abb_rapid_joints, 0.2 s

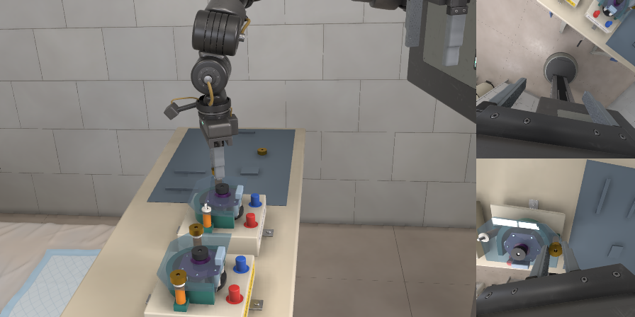R joints 100 12 -116 87 -67 11 -19, 561 -128 110, 0 -1 -100, 6 -100 1, 25. L joints 143 27 -83 144 -59 51 -135, 255 142 403, 0 0 -100, 0 -100 0, 110. Torso joints 829. Base. Camera 684 932 623, -14 -90 -42, -98 18 -4
T_ROB_R: MoveAbsJ [100.0,12.4,-116.1,86.5,-66.9,10.9,-19.1], vmax, fine, tool0;
T_ROB_R: g_MoveTo 24.6;
T_ROB_L: MoveAbsJ [143.4,26.9,-82.7,144.0,-59.4,50.6,-134.8], vmax, fine, tool0;
T_ROB_L: g_MoveTo 110.0;
Set_torso [828.9];
Set_base [0.0,0.0,0.0];

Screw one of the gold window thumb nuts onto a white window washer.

T_ROB_R: MoveAbsJ [98.1,13.3,-112.3,86.2,-70.1,8.8,6.7], vmax, fine, tool0;
T_ROB_R: g_MoveTo 0.0;
T_ROB_L: MoveAbsJ [143.6,27.0,-82.7,143.8,-59.5,51.0,-135.1], vmax, fine, tool0;
Set_torso [827.1];
